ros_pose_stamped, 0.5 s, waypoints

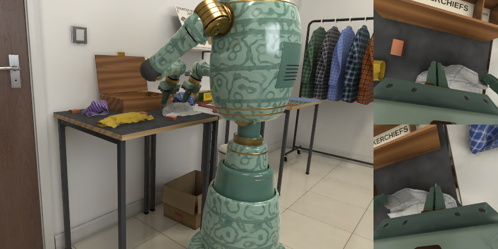R 493 -127 859, 45 9 -89, 1 -100 -10, 2. L 501 25 866, 46 -5 -89, -5 -100 4, 2. Base. Camera -597 1108 1094, 64 -74 -22, -75 -66 4
right_pose: {position: {x: 0.4927, y: -0.1268, z: 0.8590}, orientation: {x: -0.972, y: 0.008, z: -0.230, w: 0.047}}
right_gripper: {position: 0.0020}
left_pose: {position: {x: 0.5014, y: 0.0252, z: 0.8656}, orientation: {x: 0.971, y: -0.018, z: 0.235, w: 0.023}}
left_gripper: {position: 0.0019}
base: {forward: 0.0000, left: 0.0000, turn_left: 0.000}

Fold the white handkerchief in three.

right_pose: {position: {x: 0.4615, y: -0.1266, z: 0.8619}, orientation: {x: -0.940, y: 0.008, z: -0.339, w: 0.046}}
right_gripper: {position: 0.0029}
left_pose: {position: {x: 0.4639, y: 0.0266, z: 0.8685}, orientation: {x: 0.939, y: -0.021, z: 0.342, w: 0.022}}
left_gripper: {position: 0.0032}
base: {forward: 0.0000, left: -0.0001, turn_left: 0.000}
